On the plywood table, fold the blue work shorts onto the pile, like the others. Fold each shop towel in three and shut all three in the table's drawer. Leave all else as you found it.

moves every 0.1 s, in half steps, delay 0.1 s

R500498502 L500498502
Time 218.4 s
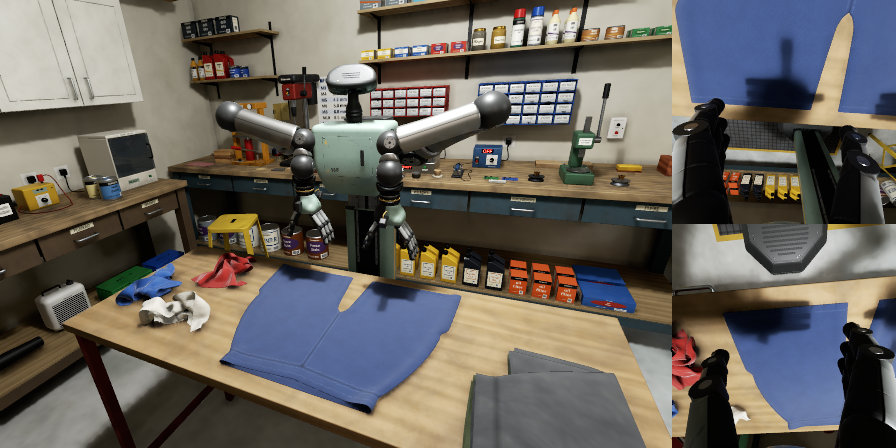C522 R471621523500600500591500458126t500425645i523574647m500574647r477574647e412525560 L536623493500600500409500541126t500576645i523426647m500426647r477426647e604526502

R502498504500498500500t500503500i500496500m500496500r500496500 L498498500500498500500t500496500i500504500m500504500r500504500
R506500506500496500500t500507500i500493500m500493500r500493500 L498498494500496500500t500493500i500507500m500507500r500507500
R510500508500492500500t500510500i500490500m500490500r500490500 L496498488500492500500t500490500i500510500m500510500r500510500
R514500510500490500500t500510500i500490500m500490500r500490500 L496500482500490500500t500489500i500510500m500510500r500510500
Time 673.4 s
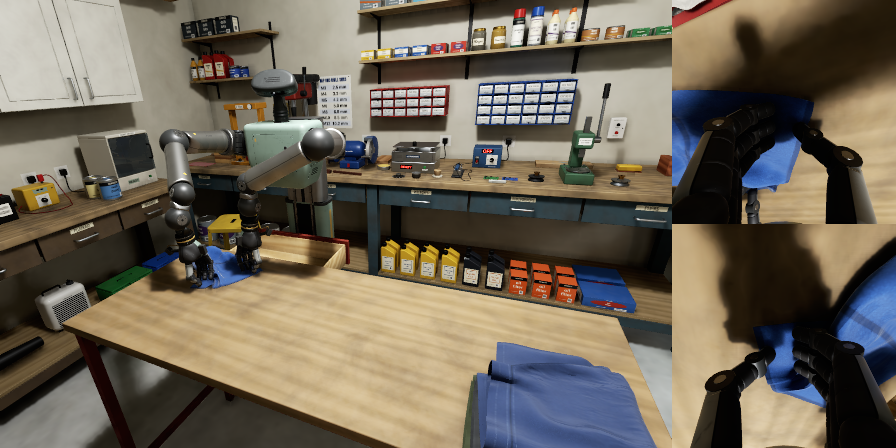C522 R375654518510599505516494599019t500481645i523518646m500517646r477518647e350546580 L417655534490599496570504429020t500519645i523481647m500482647r477483647e486546524

R490504502498498506500 L526504482500522494500
R490502502498498504500t500497501 L524504482500522494500i500501500
R488502502498498504500 L522504482500520494500
R488502500498498506500 L518504482498520494500i500502500
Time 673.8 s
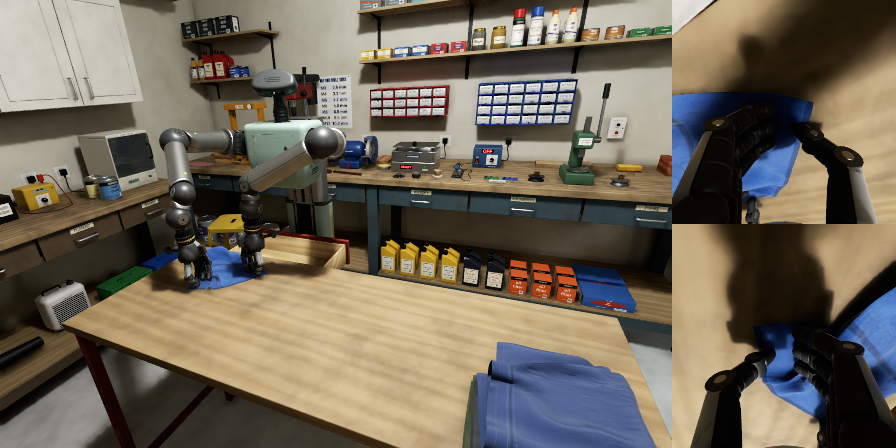C522 R373654517507600503515496599019t500481645i523518646m500517646r477518647e350545580 L422656530493600498558503419020t500520645i523481647m500482647r477483647e489545524

R490502500498498506500 L516504484498522494500
R490502500t500497502 L512504486500522496500
R490502502498500502500 L510502484500520496500
R490502502500502502500 L506502482498520498500
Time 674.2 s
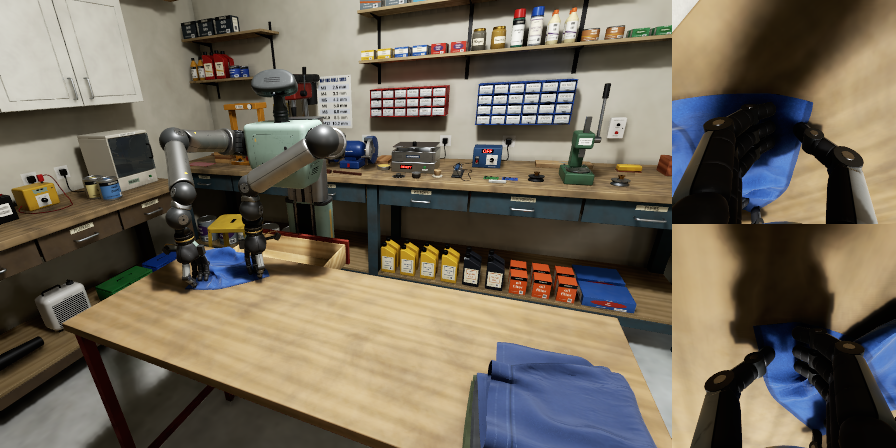C522 R371655517504600501513498599019t500480645i523518646m500517646r477518647e351545580 L425656526496600499546501411020t500520645i523482646m500482647r477483647e489544524

R490502502500502502500 L502502482498522498500
R490502502500502502500 L502504480500522498500
R490502502500504502500 L502504478500522498500
R490502500t500499500 L500502476498522500500i500500501
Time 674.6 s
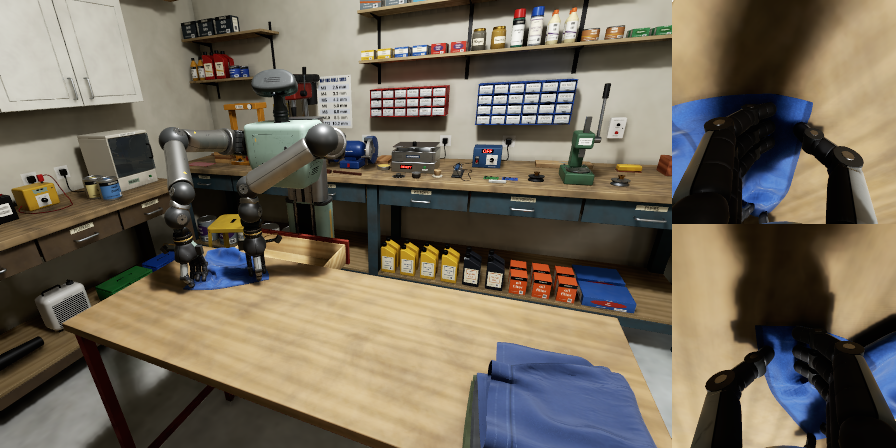C522 R369654516502600500515499599020t500480646i523518646m500517646r477518647e350544581 L425656522498600500532501405020t500520645i523482646m500482647r477483647e488543524

R490502500 L498502476498522500500
R490502502500504502500 L496502474498522500500
R490502502t500499500 L496504472498522498500
R490502502500504502500 L494504472500520498500
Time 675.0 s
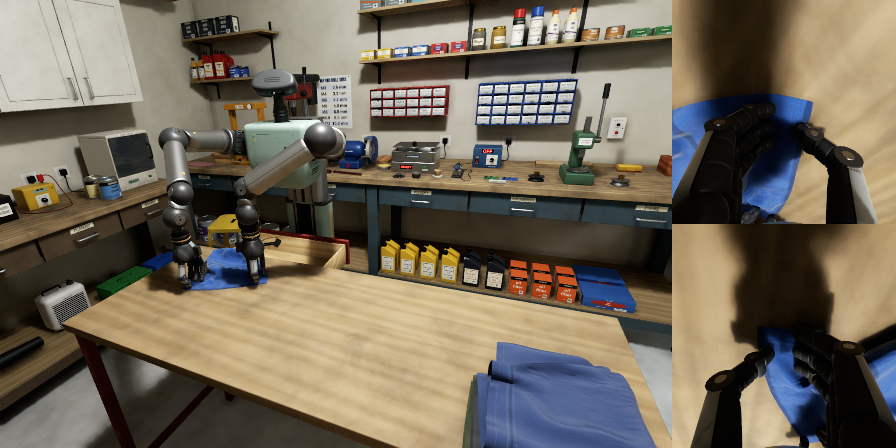C522 R367654516501600500517500599020t500480645i523518646m500517646r477518647e350545581 L425656517499600500516500401020t500520645i523482647m500482647r477483647e487542525

R490502500 L492502472500522500500
R490502500500502502500t500499500 L492502474498522500500
R492502500500504502500 L490502474498522500500
R490500500500506500500 L488504474500520500500
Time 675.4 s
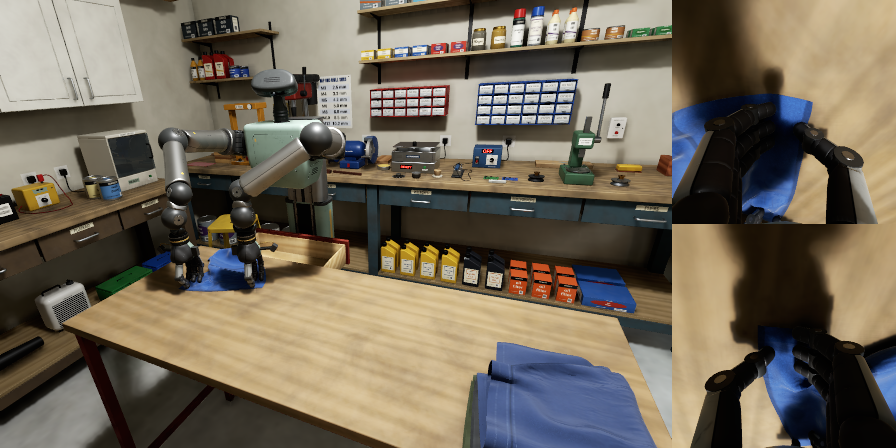C522 R366655516500600500519500598019t500480645i523518646m500517646r477518647e349545581 L423656511500600501501501400020t500520645i523482647m500482647r477483647e483542525

R490500498500508500500 L488502472500518500500i500501500
R490502498500510500500 L486502470498518500500
R492502498500510500500 L485502466498520500500
R492502500500512500500 L485502466498518502500
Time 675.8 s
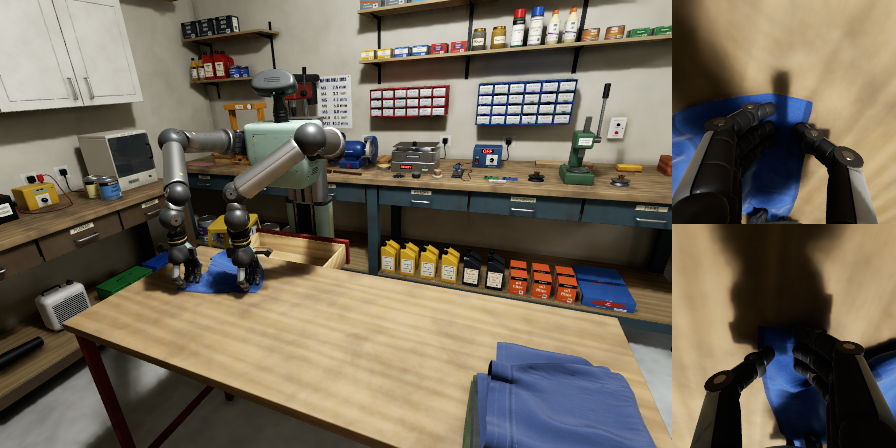C522 R364655515500600500524500597019t500480645i523518646m500517646r477518647e349545581 L421656504501600501486501401020t500520645i523482647m500482647r477483647e479542526

R492502498500512500500r500500499 L481504464500518502500
R492502498502512500500 L481504462500518500500r500499499
R492502496502512500500 L481502464498518500500
R492502494500510502500 L483502464498516502500
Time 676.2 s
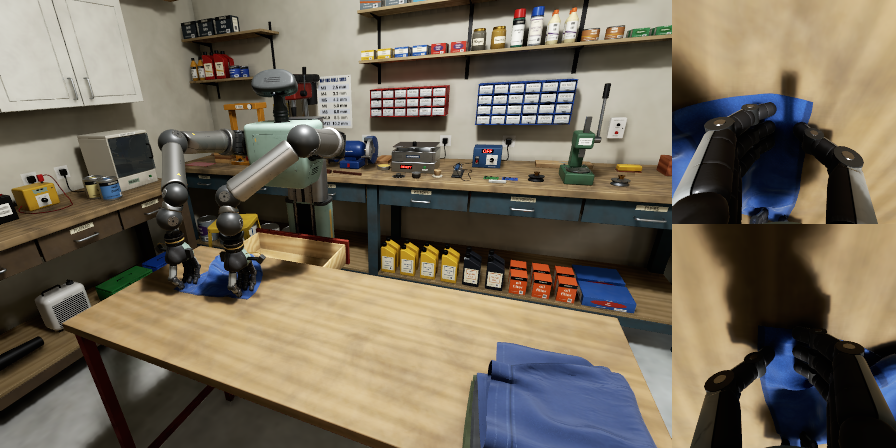C522 R362655514500600500532500595019t500480645i523518646m500517646r477518646e349547581 L417656496501600501473501404020t500520645i523482647m500482647r477482647e473543526

R492502492500510500500r500500501 L483502464500516502500
R490502486500508500500i500500501 L483504466500512500500r500500501
R486502478500506500500 L483504466498508500500
R486502476 L485504468498506502500
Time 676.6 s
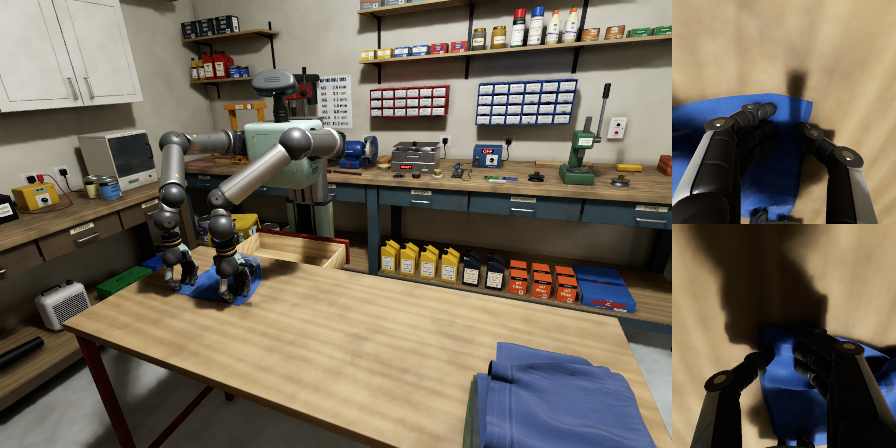C522 R360655512500600500539500592019t500480645i523518647m500517646r477518647e350548580 L414656489501600501463501407020t500520645i523482647m500482647r477481646e466545528

R490502476500502500500 L488504472500506502500
R492502482500502500500 L490504480
R494502488 L492504486i500499500
R496502494i500499500 L496502494498502502500
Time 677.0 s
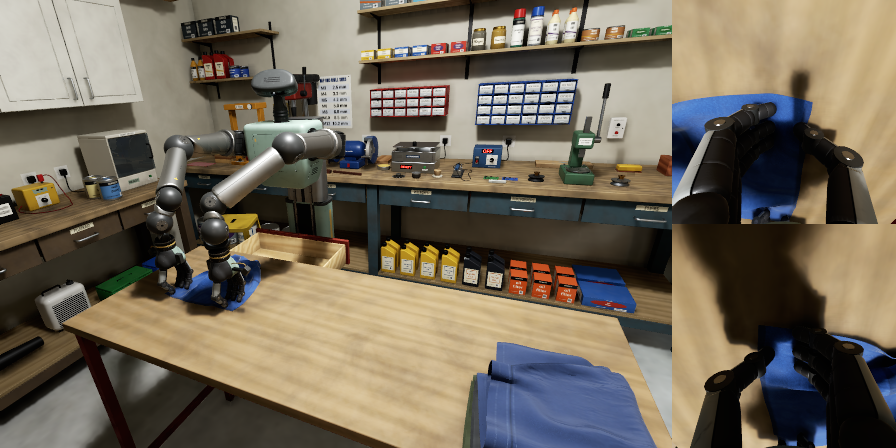C522 R358655507500600500541500591019t500480645i523518647m500517646r477518647e355551577 L411655483501600501460501408020t500520645i523482647m500482647r477482647e461549529

Lr500501499
Rt500499501r500500499
hold
Rm500501501 L500502502500500500500t500501500m500499500r500499500
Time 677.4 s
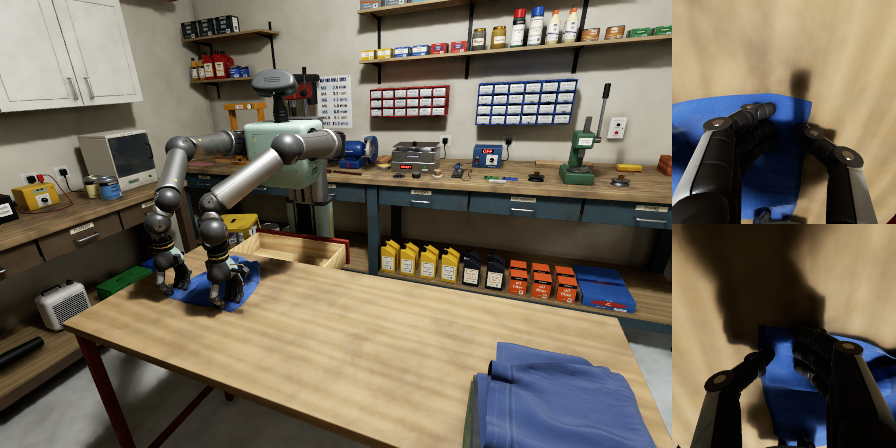C522 R357655506500600500541500591020t500480645i523518647m500517646r477518647e356552577 L411655482500600500459500409020t500520645i523482646m500482647r477482646e461549530

R502496504i500500499m500501500 L500496502i500499501m500498500
R502490504t500497500i500501499m500501500r500501500 L500490504t500502500i500498501m500497500r500498501
R502478506t500497500i500502500m500502500r500502501e496502502 L502478504t500505500i500494500m500495500r500494500e508500496
R502468508500502500500t500499499e492500504 L504468506498502500500t500508500i500492500m500492500r500491500e510502494
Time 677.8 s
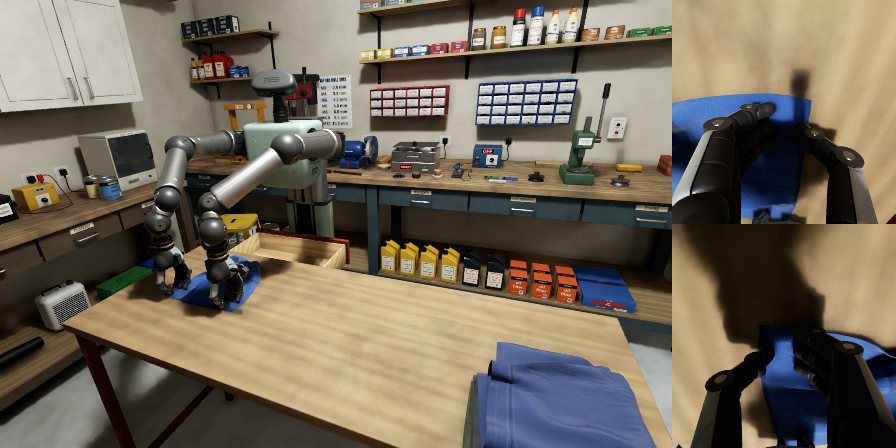C522 R357654506500600500541500591021t500479645i523518646m500518646r477518646e356551577 L410655482500600501459501409023t500521645i523481647m500481647r477482646e461548530

R504462516e486488506 L508462516t500510500i500490500m500490500r500489500e520494494
R508462522500500500500i500501500 L510462526t500511500i500489500m500489500r500489500e524486494
R512468530 L515466532t500512500i500489500m500489500r500489500e530482494
R515476534 L517476538t500512500i500489500m500489500r500489500
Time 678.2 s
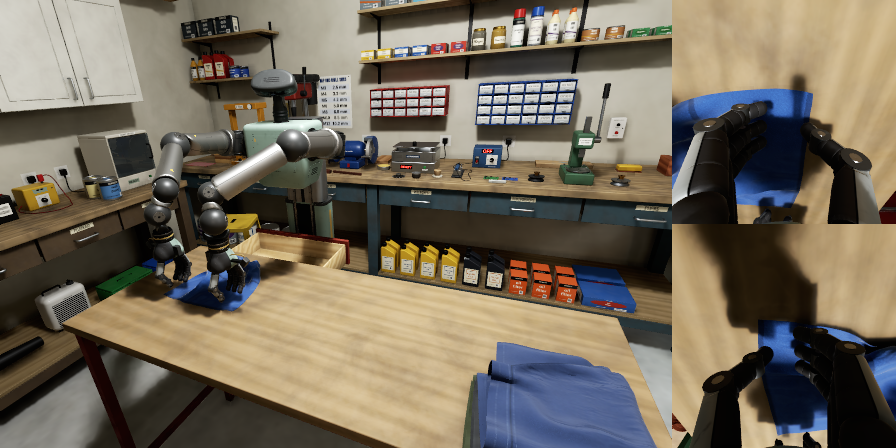C522 R358647508500600500542500591023t500478645i523519647m500520647r477520647e351547579 L412648484500600500458500409042t500530645i523470647m500471647r477471647e466545528

R513486536 L517486542
R513496534 L517496542
R511502532 L517502538
R510502528 L515504534
